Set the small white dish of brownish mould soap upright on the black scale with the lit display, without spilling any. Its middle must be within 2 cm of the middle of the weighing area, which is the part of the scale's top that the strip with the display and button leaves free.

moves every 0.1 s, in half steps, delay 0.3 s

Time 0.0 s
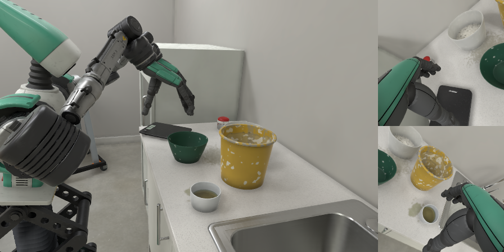C520 R487553421499600499596501528096t515488623i521606624m504606625r487607622l472604602e449544340 L483561522500600500404500473096t515512623i521394624m504394625r487393622l472396602e403553566

hold
Rt500499499i500502499
Rt500492497i500509496m500505498r500503499
Rt499485492i500515491m500514492r500509495l499505497
Rt501480487i500522485m500516489r500515490l499511492
Rt501483487m500515488r500517488l498518484
Rt499490491i500510491l499514487
Rt500495495i500505495m500508493r500508494
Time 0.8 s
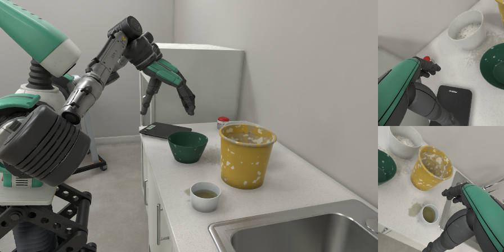C520 R487553421499600499596501528096t515478619i521615620m504615621r487612619l471607601e449544340 L483561522500600500404500473096t515512623i521394624m504394625r487393622l472396602e403553566

Rt500498497r500506495l499504495
Rt500501500i500499501m500501500r500502498l500501499
R503504499t500507506i500492507m500493507r500491507l502494507 L498500506
R508512496500502500500t500512510i500488510m500489510r500487510l502489510 L495500515
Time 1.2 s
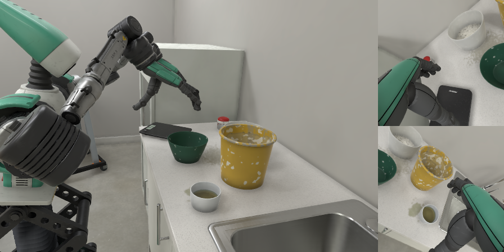C520 R487553421499600499596501528096t515464608i521629608m504628610r487628608l470623587e449544340 L483561522500600500404500473096t515512623i521394624m504394625r487393622l472396602e403553566

R519528494500506500500t500511509i500487510m500487510r500488509 L489500532
R531546490500508500500t500509505i500493504m500494504r500494504l500496503 L483498554
R543562487500510500500t500503502i500498501m500499500r500497502l500499501 L479498571
R550576486501512498500t500501500i500495502m500498500 L475500584
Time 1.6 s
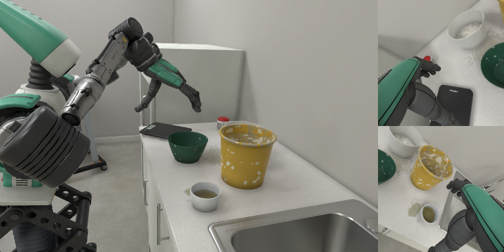C520 R488555421499600499596501527096t515472614i521621615m504621617r487620614l472615594e449545340 L482561524500600500404500473096t515512623i521394624m504394625r487393622l472396602e401554568

R553582482501514498500t500494496i500498501m500498501 L472500592
R553582480500516500500t500499499i500499501 L471500596
R553582482500516500500t500504502m500501500 L472498594
R550582484501514498500t500513506i500495502m500498501 L473500595
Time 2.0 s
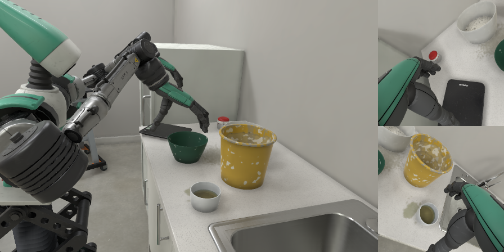C520 R498569418499600500598501519096t515478618i521614619m504617619r487615617l472613596e448552337 L477561540500600499404500473096t515512623i521394624m504394625r487393622l472396602e389557572

R546578484501512498500t500500501i500499500m500499500e501514496 L474500586
R541568485499512497500t500501500i500499500 L476500574
R529550489499508497500t500508502i500496502m500497501 L483498555
R517534493500506500500t500499499i500502499m500501500 L489500537
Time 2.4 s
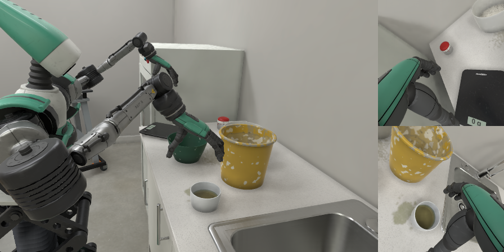C520 R509587414499600500600501508096t515483620i521612620m504615620r487615617l472612596e448556336 L471561561500600499404500473096t515512623i521394624m504394625r487393622l472396602e378559574

R510518497i500503499m500501500 L493500519
hold
L500498500
hold
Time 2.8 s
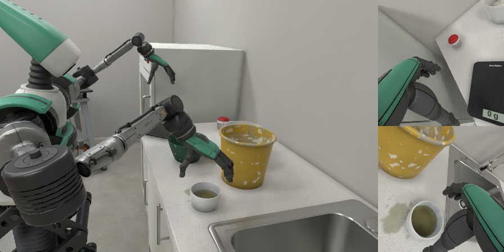C520 R515597412499600500600501502096t515484620i521611620m504614621r487615617l472612596e449558337 L468561572500600500404500473096t515512623i521394624m504394625r487393622l472396602e374559574

hold
hold
R503502503
R504508508t500502502i500497502m500498502r500497502l500496503
R503524510t500501500i500499500m501500500r500496502
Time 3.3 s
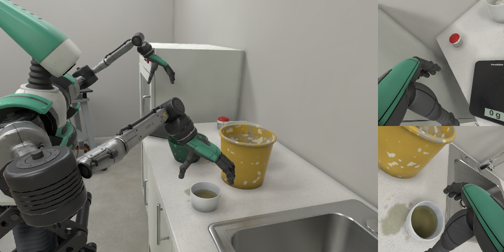C520 R515598412500600500600500502096t515479618i521615619m504615620r487615617l472612596e449558337 L468561572500600500404500473096t515512623i521394624m504394625r487393622l472396602e374559574

R504536508t500506502i500497501m500498500r500495503l500495504
R502542505t500505503i500496503m500495503r500496502l500496503
R501542503t500506504i500494504m500492504r500493503l500494504
R500532500t500509504i500489505m500489504r500489502l500492505
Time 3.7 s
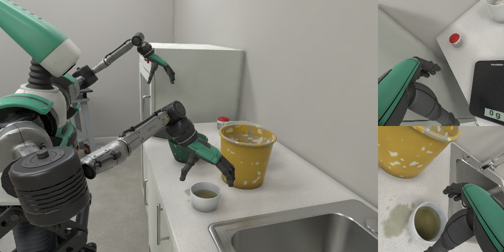C520 R516603414499600500600501502096t515482619i521612620m504614621r487612619l472608599e451559338 L468561572500600500404500473096t515512623i521394624m504394625r487393622l472396602e374559574

R499518497t500512503i500486503m500488502r500489501l500492504
R498508499t500511502i500489502m500490501r500489500l501494503
Rt500506500m500490500r500495500l501496502
Rt500498500i500496500m500495500r500495500l500500501
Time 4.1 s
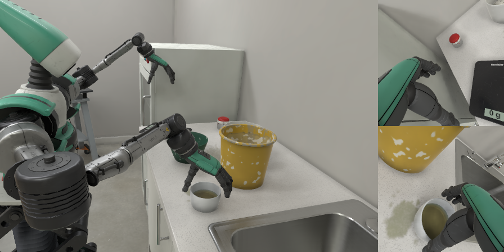C520 R516610414499600500600501502095t515491624i521602625m504602625r488600622l472600605e451561338 L468561572500600500404500473096t515512623i521394624m504394625r487393622l472396602e375559574

Rt500492499i500501500m499500500r500496500l500499501
Rt500509501i500498500m500501500l500496502
Rt500518502i500495501m500498500r500499500
Rt500523502i500491501m500496500
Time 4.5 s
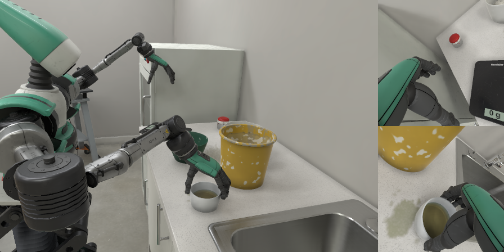C520 R516610414500600500600500502087t515492624i521595626m504595625r488593622l472597606e451561338 L468561572500600500404500473096t515512623i521394624m504394625r487393622l472396602e375559574

Rt500517501i500490501m500494500r500497500
Rt500515501m500493500
Rr500496500
R500498500r500496500
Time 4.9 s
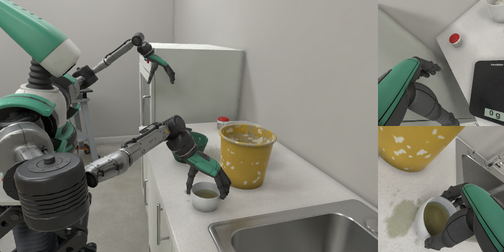C520 R516610414500600500600500502081t515500625i521596626m504597625r488592621l472593608e451561338 L468561572500600500404500473096t515512623i521394624m504394625r487393622l472396602e375559574

R500492500r500497500
R500482500
R500468500
R500460500
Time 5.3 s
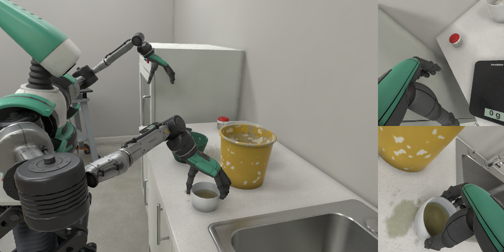C520 R516610414500600500600500502081t516499625i521595626m504596625r487591621l472593608e451561338 L468561572500600500404500473096t515512623i521394624m504394625r487393622l472396602e375559574

R500464500
R498476499
R498488499
R500494500
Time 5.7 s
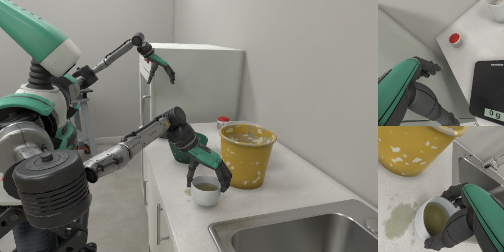C520 R516603414500600500600500502081t516499625i521595626m504596625r487591621l472593608e451559338 L468561572500600500404500473096t515512623i521394624m504394625r487393622l472396602e375559574

hold
hold
R492496504500498500500
R484494509500496500500
